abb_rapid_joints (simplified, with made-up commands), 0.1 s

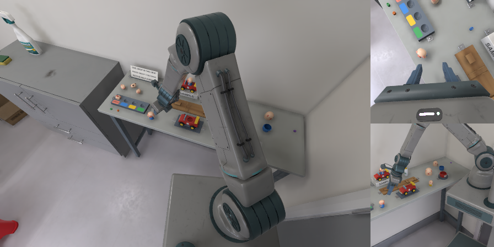R joints -30 42 4 112 64 5 100, 516 329 100, 27 32 -91, 76 -65 0, 52. Torso joints 591. Base. Camera -7 156 789, 54 4 -84, 8 -100 0
MoveAbsJ [-29.9,41.9,3.8,111.8,63.9,5.3,100.3], v10, fine, tool0;
g_MoveTo 51.9;
Set_torso [591.1];
Set_base [0.0,0.0,0.0];

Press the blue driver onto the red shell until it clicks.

MoveAbsJ [-31.3,45.1,2.1,104.6,54.6,16.1,93.7], v300, fine, tool0;
Set_base [0.1,0.0,0.0];
